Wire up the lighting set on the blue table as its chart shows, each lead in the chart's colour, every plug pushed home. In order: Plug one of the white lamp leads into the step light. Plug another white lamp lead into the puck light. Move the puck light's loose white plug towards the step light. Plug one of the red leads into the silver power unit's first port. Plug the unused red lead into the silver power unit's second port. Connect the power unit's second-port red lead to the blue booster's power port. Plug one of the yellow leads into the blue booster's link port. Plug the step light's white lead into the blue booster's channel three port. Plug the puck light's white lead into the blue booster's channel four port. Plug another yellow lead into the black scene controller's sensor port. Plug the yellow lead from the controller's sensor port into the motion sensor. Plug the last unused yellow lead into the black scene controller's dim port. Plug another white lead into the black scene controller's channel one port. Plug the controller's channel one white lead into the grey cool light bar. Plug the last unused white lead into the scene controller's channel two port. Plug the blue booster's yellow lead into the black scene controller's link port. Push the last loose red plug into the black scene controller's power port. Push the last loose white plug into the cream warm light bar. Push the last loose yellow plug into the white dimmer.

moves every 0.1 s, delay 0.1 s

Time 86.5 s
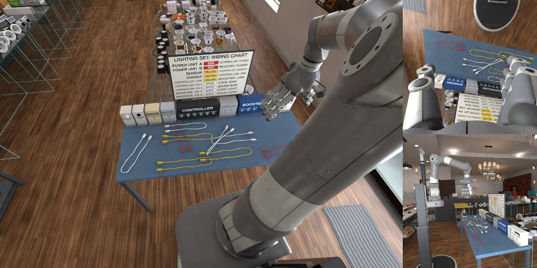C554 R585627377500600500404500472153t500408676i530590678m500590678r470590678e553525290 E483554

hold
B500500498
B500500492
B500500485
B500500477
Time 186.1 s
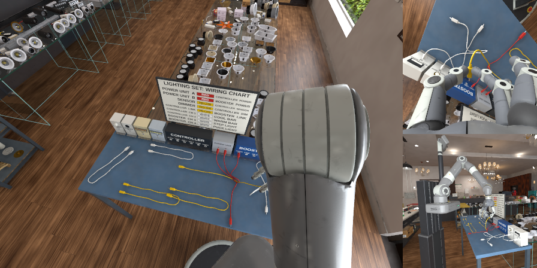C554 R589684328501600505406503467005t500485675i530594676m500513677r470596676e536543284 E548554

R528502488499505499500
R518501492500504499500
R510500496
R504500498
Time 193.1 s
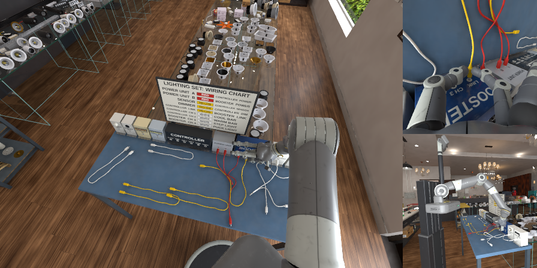C554 R568728374446582518420443518005t500485675i530627655m500513677r470627655e569592315 E548554

R502499510502500500500
R502499510
R501499509
R501499509501501499500
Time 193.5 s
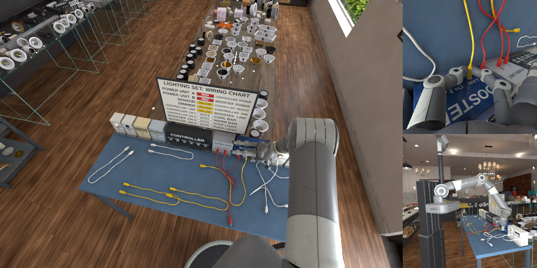C554 R569728376446582518420443517005t500485675i530627655m500513677r470627655e570593316 E548554

R501499509
hold
hold
R500500503
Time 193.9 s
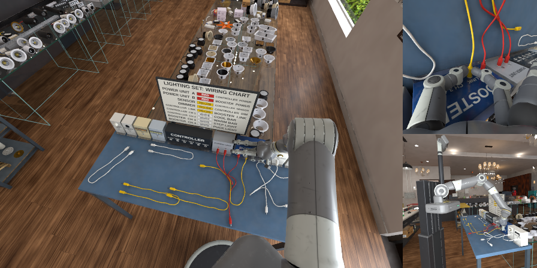C554 R569728377447582519419444517005t500485675i530627655m500513677r470626655e569593316 E548554

R500500501500500501500
hold
R500499501500500500500
hold
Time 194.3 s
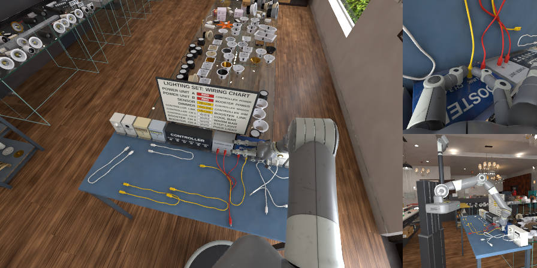C554 R569728377446582519419444518005t500485675i530627655m500513677r470626655e569593316 E548554

R500500501
Rt500516493m500476489
Rt500506498m500491497
Rt500499500m500501500
Rt500498500m500502500
Rt500497500m500503500
Rt500496500m500503500
Rt500494500i500499501m500505500r500499501
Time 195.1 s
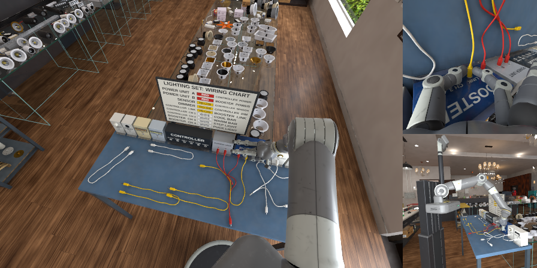C554 R569728377446582519419444518011t500482676i530627655m500516677r470626655e570593316 E548554

hold
Rm500503501
Ri500499501m500502501r500499501
hold
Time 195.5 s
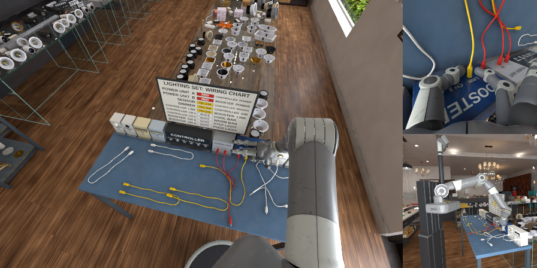C554 R569728377446582519419444518022t500476676i530625657m500521678r470625657e570593316 E548554

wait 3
R500499499
R501496494
R503492487
R504488477499503500500e497479494
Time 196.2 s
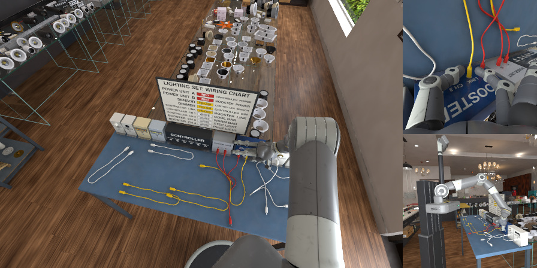C554 R569726374446582519419443518022t500476676i530625657m500521678r470625657e570590315 E548554

R505485469499507499500e495471491
R504487465499515497500
R503491465498524496500
R503495469496531495500
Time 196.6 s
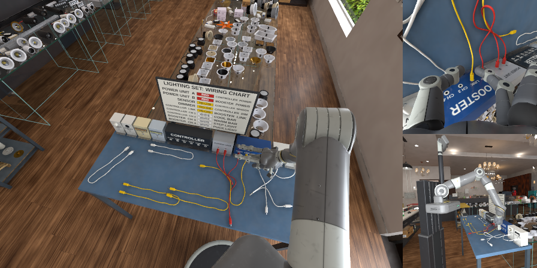C554 R571721360455585529424447537022t500476676i530625657m500521678r470625657e567575309 E548554

R504498474495535494500e483472488
R504499476494537494500e478477490
R503499476493537495500e475481491
R503499476493537496500e472485493
